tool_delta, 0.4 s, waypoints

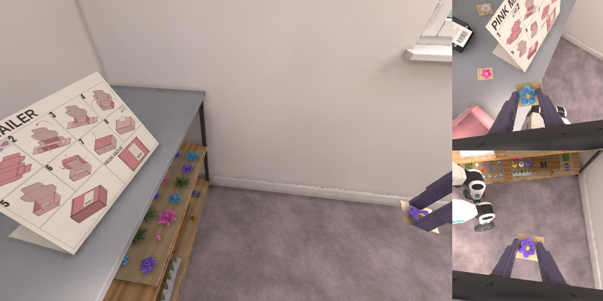R 385 358 229, -19 98 8, 41 0 91, 41. L -367 216 120, 11 96 27, 89 -22 41, 41. Base. Camera 499, 0 65 76, 100 0 0

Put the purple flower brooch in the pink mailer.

R500500500500500500497 L500500500500500500498 B500500620
